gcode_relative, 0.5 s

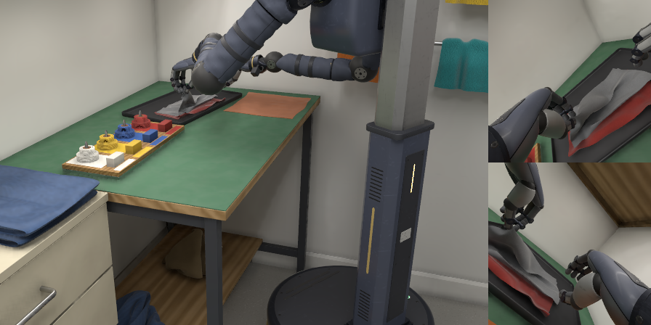R 664 18 87, 60 25 -76, 64 41 65, 33, tips 15 23 125, 21 70 125, 4 71 126, -12 71 122, -27 73 109. L 621 194 89, 18 5 -98, -95 -26 -19, 0, tips 15 -43 122, 21 -57 125, 4 -55 124, -13 -53 122, -28 -54 109. Base. Camera -973 1229 596, 72 -58 -38, -63 -78 0

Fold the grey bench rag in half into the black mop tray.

T1 G91 G1 X0.0 Y0.0 Z0.0 A0.0 B0.0 C0.0 S33.1
T2 G91 G1 X-17.2 Y-18.6 Z3.9 A-0.8 B2.8 C0.0 S0.0
